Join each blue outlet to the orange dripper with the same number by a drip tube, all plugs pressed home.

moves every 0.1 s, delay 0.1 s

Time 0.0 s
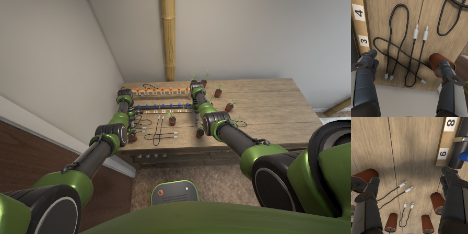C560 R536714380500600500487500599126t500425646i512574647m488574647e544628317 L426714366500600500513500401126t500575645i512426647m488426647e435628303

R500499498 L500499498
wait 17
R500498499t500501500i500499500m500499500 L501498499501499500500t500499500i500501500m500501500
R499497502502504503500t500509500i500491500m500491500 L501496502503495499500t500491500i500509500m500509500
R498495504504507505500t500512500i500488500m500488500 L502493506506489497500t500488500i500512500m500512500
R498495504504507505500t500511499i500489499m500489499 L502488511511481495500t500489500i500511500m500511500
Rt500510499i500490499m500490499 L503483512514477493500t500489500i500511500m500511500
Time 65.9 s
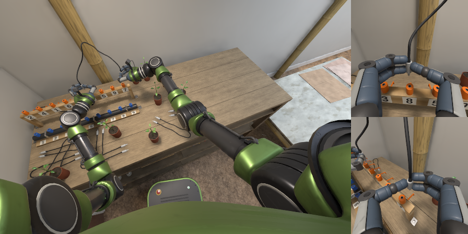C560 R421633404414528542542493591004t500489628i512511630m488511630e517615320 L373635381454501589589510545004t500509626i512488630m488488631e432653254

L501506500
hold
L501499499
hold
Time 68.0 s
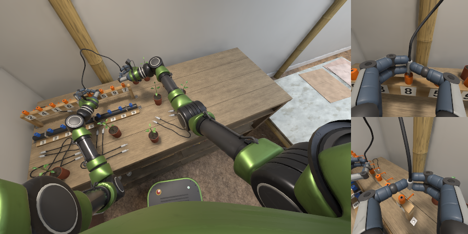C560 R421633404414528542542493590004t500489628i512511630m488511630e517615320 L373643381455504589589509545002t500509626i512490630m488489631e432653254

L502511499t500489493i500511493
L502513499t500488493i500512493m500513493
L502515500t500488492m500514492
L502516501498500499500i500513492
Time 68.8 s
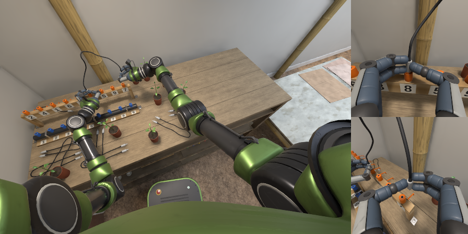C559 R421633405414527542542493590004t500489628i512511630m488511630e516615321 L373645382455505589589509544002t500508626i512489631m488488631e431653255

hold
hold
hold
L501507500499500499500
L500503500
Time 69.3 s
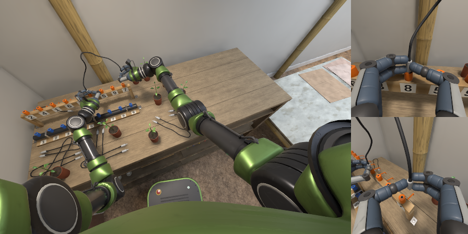C559 R421633405414528542542493590004t500489628i512511630m488511630e516615321 L373645382455505589589509544002t500508626i512489631m488488631e432653255

L500499500500500500500
L500496500
L500495500
hold
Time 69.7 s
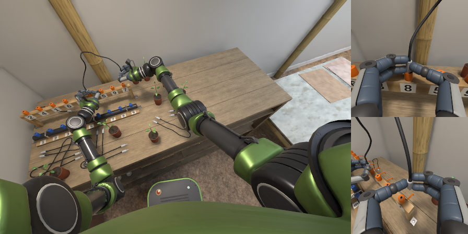C560 R421633405414528542542493590004t500489628i512511630m488511630e517615320 L374645381455505589589509544002t500508626i512490630m488489631e432653254

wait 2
Lt500492494i500509494m500510493
Lt500504500i500498498m500499497
Rt500509495i500493496m500492496 Lt500513503i500490500m500491499
Lt500515504i500488501m500489500
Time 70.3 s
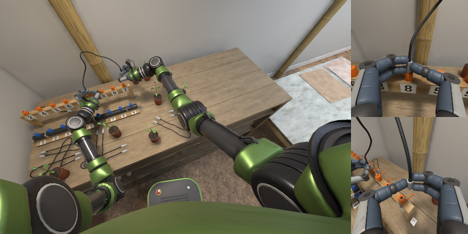C560 R421633404414528542542493590004t500489628i512511630m488511630e517615320 L374644381455505589589509544004t500510626i512489629m488488630e433653253

Rt500508495 Lt500513503m500490501
Ri500493497 Lt500505501m500496500
Rm500493496 Lt500501500i500499500m500499500
Lt500499500
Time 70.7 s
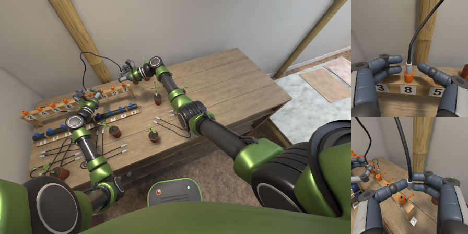C560 R421633404414528542542493590005t500489628i512511630m488511630e517615320 L374644381455505589589509544028t500524629i512478631m488478630e432653254

hold
L502498497
L507497488
R501499498 L512495477
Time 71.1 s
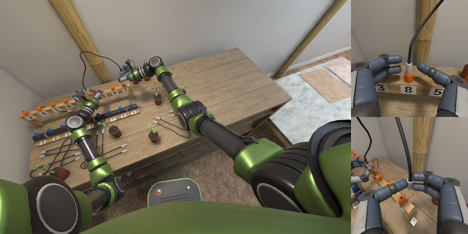C560 R421633404414528542542493590005t500489628i512511630m488511630e517615320 L374644381455505589589509544028t500523629i512478631m488478630e432653253

R500500493500500499500 L514493468500502499500
R498502485 L512491465500503499500
R493508470500499497500 L501491471499504499500
R488514456500499497500 L491492480499504500500
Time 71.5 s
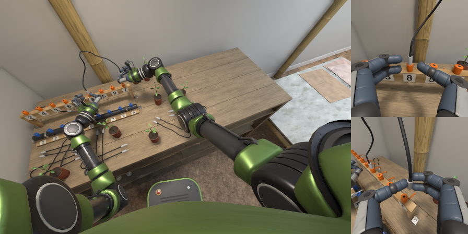C560 R420634401414529542542493590005t500489628i512511630m488511630e517617318 L378642370457506590590508542028t500523629i512478631m488478630e437654246

R483521441500498496500 L484493486500501500500
R482525434500498497500 L484494487501497501500
R485529436500500496500 L486494488501496501500
R489533445500502496500 L490494490501497501500
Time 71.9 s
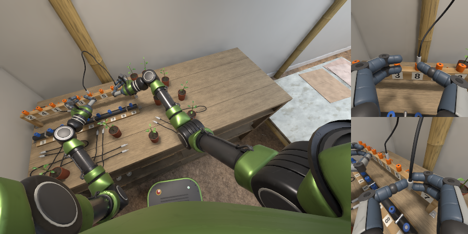C560 R414642382415533540540491591005t500489628i512511630m488511630e518629306 L373640365457506590590508542027t500523629i512478631m488478630e437655245

R495537464 L493495493
R498539480
R500536492500501499500 L499499499
R501529497
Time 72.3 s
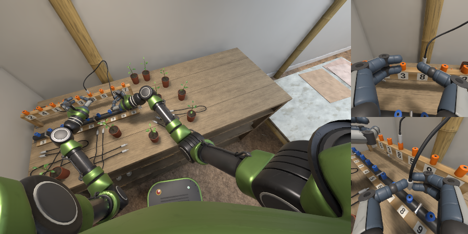C559 R412655370417536542542490590005t500489628i512511630m488511630e519638295 L370638364456505590590508544027t500523629i512478631m488478630e437655245

R501517499
hold
hold
hold
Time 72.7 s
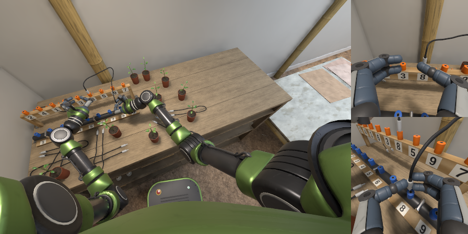C560 R412661369417536543542490590005t500489628i512511630m488511630e520638294 L370639363456505590590509544027t500523629i512478631m488478630e437655245

hold
hold
hold
hold
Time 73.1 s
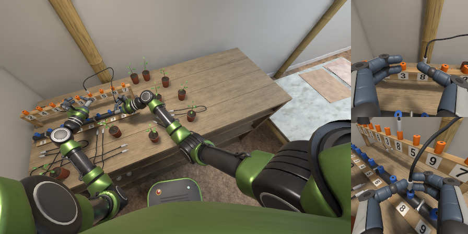C560 R412661370417536543542490590005t500489628i512511630m488511630e520638294 L370639363456505590590509544027t500523629i512478631m488478630e437655245

hold
R502502500502500502500
R503505501502500503500
R503507501502500502500
R502506500
R501506499
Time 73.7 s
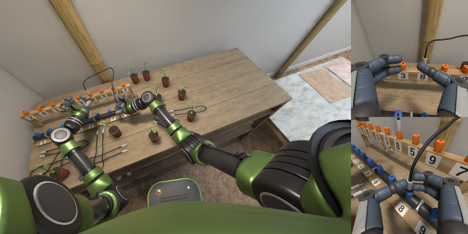C560 R412662370416534543542489590005t500489628i512511630m488511630e520639294 L370639363456505590590509544027t500523629i512478631m488478630e437655245

R501505499
R501504499
hold
hold
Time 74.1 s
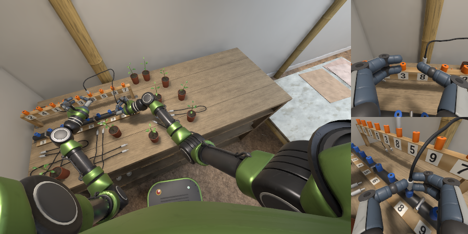C559 R412664370416533544542488590004t500490627i512511631m488511630e520639294 L369638364456505590589509544027t500523629i512478631m488478630e437655245

hold
R501504499t500512492i500489493m500489494
R501507498t500516489i500486491m500486492
R500512498499499499500
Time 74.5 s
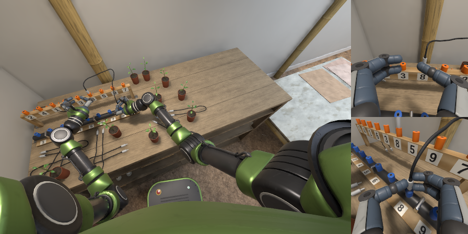C559 R412664370416533544542488590004t500490627i512511631m488511630e520638294 L369639364456505590589509544027t500523629i512478631m488478630e437655245

R500516497
R499516498i500485491
R499517498498500499500
R500517497
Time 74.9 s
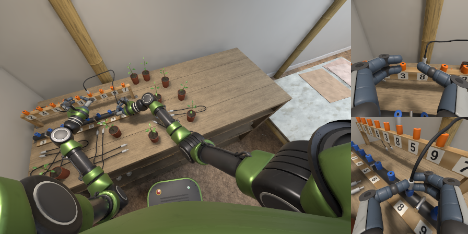C559 R411666371416533543542488590002t500492625i512511630m488512630e519638295 L369638364456505590589509544027t500523629i512478631m488478630e436655246

R501514497
R501514497
R500514497
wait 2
R501509498499500500500
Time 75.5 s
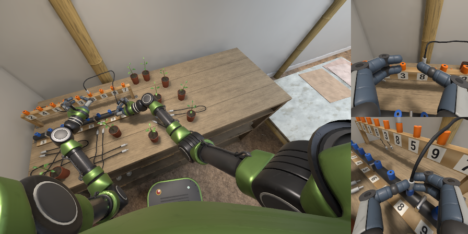C559 R411667371416534543542488590002t500492624i512511630m488512630e518638296 L369638364456505590589509544027t500523629i512478631m488478630e436655246

R502504499
R503499499500500501500
R503496499
R503495499
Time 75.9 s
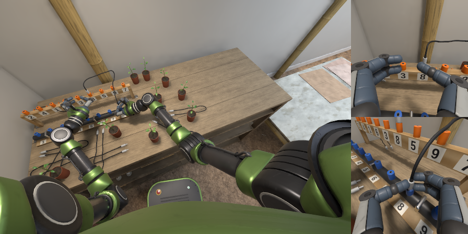C559 R412667370416534543542488590002t500492625i512511631m488512630e519638295 L369639364456505590590508544027t500523629i512478631m488478630e437655246

hold
R502496499
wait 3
Rt500508495i500490493m500490494
Rt500498501i500500497m500499498
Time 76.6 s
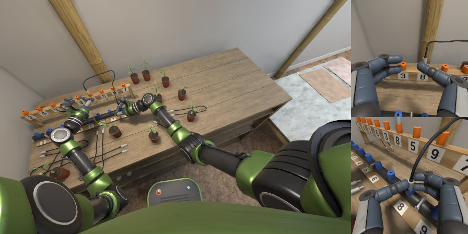C560 R412666370416534543542489590003t500492625i512511631m488512630e520639294 L370639363456505590590508544027t500523629i512478631m488478630e437655245

Rt500490504i500506499m500506500
Rt500490504i500507499m500507500
Rt500490503i500506500
Rt500496501
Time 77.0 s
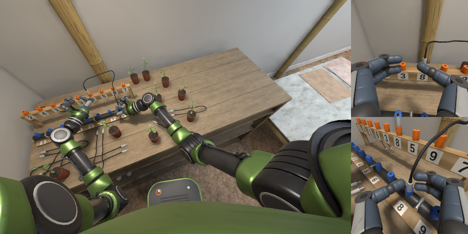C559 R412665370416533543542488590017t500482629i512517630m488517630e520639294 L370638363456505590590509544027t500523629i512478631m488478630e437655245

Rt500499500i500501500m500501500
Rt500501500
Rm500499500
R503498498 L503498497
R512494494 L507497488
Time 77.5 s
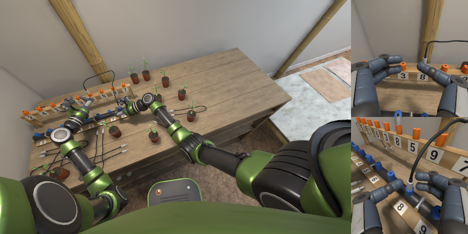C560 R412666370416534543542489590021t500480630i512519630m488519630e520638294 L370639363456505590590509544027t500523629i512478631m488478630e437655245

R523488488 L514494476
R539478482500501501500 L524487463501501500500
R552470479500502502500 L533479458501504500500
R560462482499504505500 L544465472502510501500
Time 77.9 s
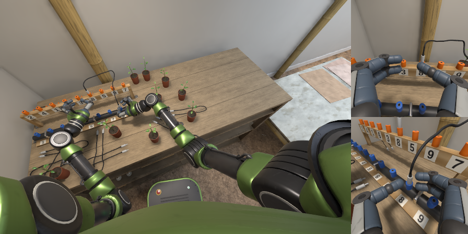C560 R419662367416534543542489590021t500481630i512519630m488518630e525643289 L374637357456505590590508544027t500523629i512478631m488478630e442655240

R562458488497505507500 L551452492502516501500
R559456494496506509500 L556445508502520502500
R556455497496507509500 L558444515502522503500
R554454496497507510500 L561446515501523504500
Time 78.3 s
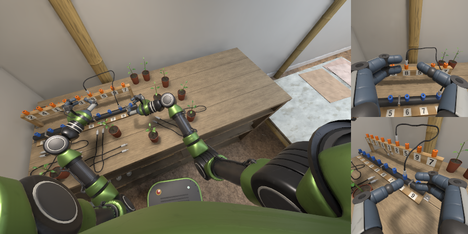C559 R439648362417529547548494588021t500481630i512519630m488518630e537650279 L390622352471503596595508529027t500523629i512478631m488478630e444655237

R553452495497507510500 L564446513501523504500
R552451494497506510500 L566448510500523505500
R551450493497505510500 L568450508500523506500
R550449492497504511500 L568452505500523507500
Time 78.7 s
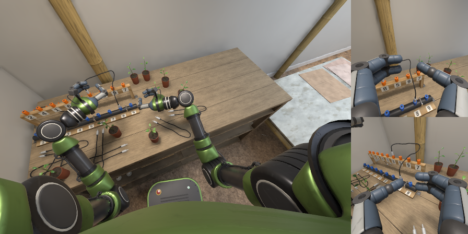C559 R458631361418522553555504583021t500481630i512519630m488518630e545653272 L413603356498501600599513502027t500523629i512478631m488478630e437655246

R550449491497504511500 L569454502500522508500
R549448491498503511500 L570455499500521509500
R549447490498503510500 L571456496500521509500
R549447489498502509500 L571456493501520509500
